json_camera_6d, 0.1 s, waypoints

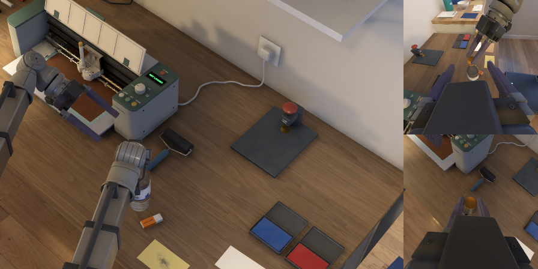R -169 56 1773, -3 2 100, 100 5 3, 31. L -250 -24 1741, 76 62 16, -43 69 -58, 80. Camera 1643, 5 -63 -77
{"right": {"position": [-0.169, 0.056, 1.773], "rotation": [0.046, -0.999, 0.021, 0.999, 0.046, 0.026], "gripper": 0.031}, "left": {"position": [-0.250, -0.024, 1.741], "rotation": [0.477, -0.375, -0.795, -0.435, 0.685, -0.584], "gripper": 0.080}}

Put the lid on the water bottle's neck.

{"right": {"position": [-0.169, 0.059, 1.778], "rotation": [0.045, -0.998, 0.046, 0.999, 0.047, 0.026], "gripper": 0.021}, "left": {"position": [-0.249, -0.024, 1.742], "rotation": [0.480, -0.374, -0.793, -0.430, 0.688, -0.585], "gripper": 0.080}}
